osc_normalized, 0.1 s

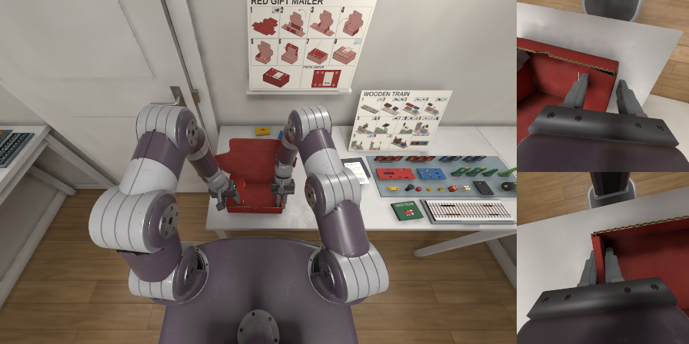R 345 -97 24, -46 1 -89, 1 100 0, 14. L 349 115 68, -1 -20 -98, 2 98 -20, 52. Base. Head 0 57. Camera 8 1 813, 54 0 -84, 0 -100 0

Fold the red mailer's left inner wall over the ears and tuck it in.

[0.000, 0.000, 0.000, 0.000, 0.000, 0.000, 0.76, 0.003, 0.019, -0.019, 0.030, 0.060, -0.016, 0.31, 0.000, 0.000, 0.000, 0.000, 0.000]
